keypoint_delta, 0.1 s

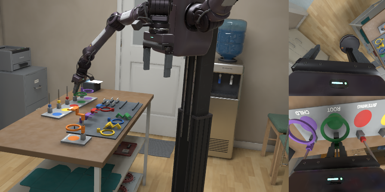R -435 581 2022, -33 94 11, -34 0 -94, 13. L 50 202 1010, 0 100 0, -53 0 85, 110. Base. Camera 661, 1 28 96, 100 -5 0

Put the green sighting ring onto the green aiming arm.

R500501500506501515494501483 L500500500 B500500500
